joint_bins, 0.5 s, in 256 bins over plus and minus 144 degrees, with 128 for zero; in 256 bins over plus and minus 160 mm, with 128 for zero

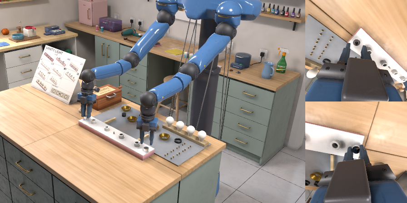R joints 3 48 45 4 -84 -25, 726 -232 57, 15 6 -99, 38 -93 0, 24. L joints 0 59 28 0 -87 29, 724 222 82, 0 1 -100, 50 -87 -1, 35. Torso joints 732. Base. Camera 1858 1199 999, -69 -58 -43, -66 75 4

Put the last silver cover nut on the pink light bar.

128 128 128 128 129 128 0 128 128 128 128 128 128 96 128 128 128 128
